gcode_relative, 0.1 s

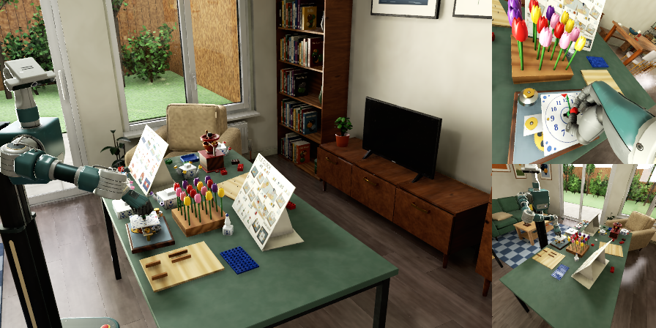R 398 107 869, 3 18 -98, 97 -25 -1, 3, tips 18 33 106, 18 58 108, 7 45 66, -10 42 59, -22 41 54. Base. Camera 899 -1566 1787, -3 92 -38, 100 1 -4

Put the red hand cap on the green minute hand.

G91 G1 X0.0 Y0.0 Z0.0 A0.0 B0.0 C0.0 S0.4
